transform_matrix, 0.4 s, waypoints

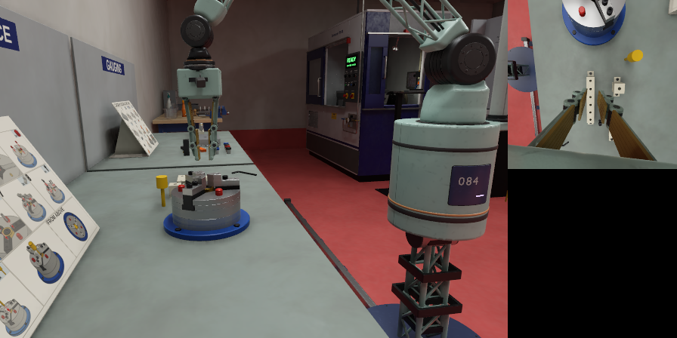R -58 -748 132, 1 1 -100, -13 -99 -1, 29. Camera 977 -755 307, -96 15 -22, 15 99 -1
matrix: 0.991 -0.134 0.013 -0.058 -0.134 -0.991 0.011 -0.748 0.011 -0.013 -1.000 0.132; gripper: 0.029

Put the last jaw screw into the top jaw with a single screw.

matrix: 0.923 0.384 0.000 -0.153 0.384 -0.923 -0.001 -0.772 0.000 0.001 -1.000 0.103
